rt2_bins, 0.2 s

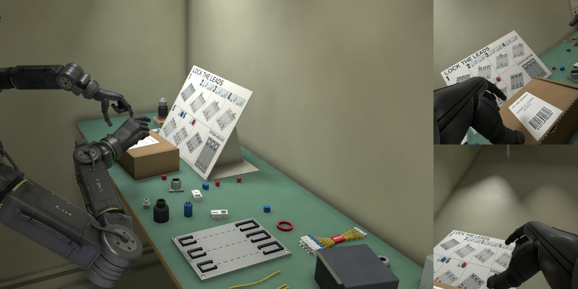R 484 55 175, 72 60 -35, 51 -11 85, 40, tips 12 3 105, 13 75 106, 6 36 63, -8 34 56, -18 32 50. L 485 272 143, 24 -30 -92, -94 16 -30, 40, tips 13 -3 104, 13 -75 105, 6 -37 63, -8 -34 56, -18 -32 50. Base. Camera 130 -1075 593, 43 83 -36, 89 -45 3

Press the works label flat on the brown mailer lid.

0 128 128 128 128 128 128 129 128 128 128 128 128 128 128 128 128 128 128 128 128 128 128 121 155 144 128 128 128 125 128 128 128 128 128 128 128 128 128 128 128 128 128 128 128 128 128 128
